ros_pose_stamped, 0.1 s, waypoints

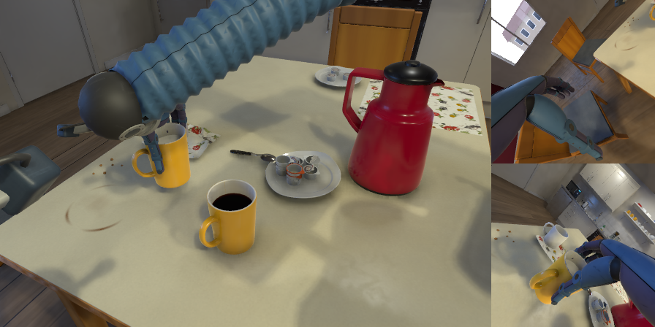R 922 -193 122, 10 -29 -95, 32 -89 31, 83, tips 15 -2 144, 23 96 142, 6 97 142, -11 92 137. L 761 248 235, 0 0 -100, -100 0 0, 116, tips 15 27 139, 23 -111 142, 6 -111 142, -10 -112 137. Camera 526 226 480, 37 -72 -59, -90 -44 -2
right_pose: {position: {x: 0.9224, y: -0.1933, z: 0.1215}, orientation: {x: 0.973, y: 0.171, z: 0.027, w: 0.153}}
right_gripper: {position: 0.0832}
right_thumb: {thumb_x: 0.0148, thumb_y: -0.0017, thumb_z: 0.1444}
right_index: {index_x: 0.0232, index_y: 0.0960, index_z: 0.1423}
right_middle: {middle_x: 0.0056, middle_y: 0.0969, middle_z: 0.1423}
right_ring: {ring_x: -0.0109, ring_y: 0.0923, ring_z: 0.1374}
left_pose: {position: {x: 0.7608, y: 0.2480, z: 0.2354}, orientation: {x: 0.707, y: -0.707, z: -0.001, w: 0.001}}
left_gripper: {position: 0.1162}
left_thumb: {thumb_x: 0.0152, thumb_y: 0.0268, thumb_z: 0.1388}
left_index: {index_x: 0.0230, index_y: -0.1109, index_z: 0.1422}
left_middle: {middle_x: 0.0060, middle_y: -0.1108, middle_z: 0.1421}
left_ring: {ring_x: -0.0105, ring_y: -0.1115, ring_z: 0.1375}

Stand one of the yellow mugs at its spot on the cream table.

right_pose: {position: {x: 0.9100, y: -0.1482, z: 0.1261}, orientation: {x: 0.973, y: 0.171, z: 0.025, w: 0.152}}
right_gripper: {position: 0.0686}
right_thumb: {thumb_x: 0.0159, thumb_y: 0.0333, thumb_z: 0.1465}
right_index: {index_x: 0.0218, index_y: 0.0720, index_z: 0.1412}
right_middle: {middle_x: 0.0058, middle_y: 0.0832, middle_z: 0.1408}
right_ring: {ring_x: -0.0100, ring_y: 0.0864, ring_z: 0.1368}
left_pose: {position: {x: 0.7612, y: 0.2473, z: 0.2347}, orientation: {x: 0.707, y: -0.707, z: -0.001, w: 0.000}}
